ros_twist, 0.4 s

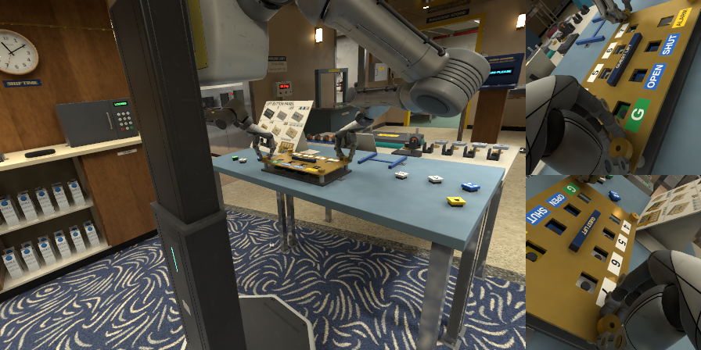R 499 -118 914, -1 -2 -100, 11 99 -2, 16, tips 16 33 134, 26 65 135, 7 66 135, -11 46 60. L 339 177 916, 1 1 -100, -80 60 0, 14, tips 16 -35 134, 26 -68 136, 6 -63 135, -11 -47 60. Base. Camera -352 -622 1196, 61 72 -33, 74 -66 -9

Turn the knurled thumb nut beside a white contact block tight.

right_twist: {linear: {x: 0.003, y: 0.000, z: 0.002}, angular: {x: 0.02, y: -0.02, z: -2.21}}
right_gripper: {position: 0.001}
right_thumb: {thumb_x: 0.000, thumb_y: 0.000, thumb_z: 0.000}
right_index: {index_x: 0.000, index_y: 0.000, index_z: 0.000}
right_middle: {middle_x: 0.000, middle_y: 0.000, middle_z: 0.000}
right_ring: {ring_x: 0.000, ring_y: 0.000, ring_z: 0.000}
left_twist: {linear: {x: 0.000, y: 0.001, z: 0.002}, angular: {x: 0.00, y: -0.01, z: -0.35}}
left_gripper: {position: 0.000}
left_thumb: {thumb_x: 0.000, thumb_y: 0.000, thumb_z: 0.000}
left_index: {index_x: 0.000, index_y: 0.000, index_z: 0.000}
left_middle: {middle_x: 0.000, middle_y: 0.000, middle_z: 0.000}
left_ring: {ring_x: 0.000, ring_y: 0.000, ring_z: 0.000}
cmd_vel: {linear: {x: 0.000, y: 0.000}, angular: {z: 0.000}}
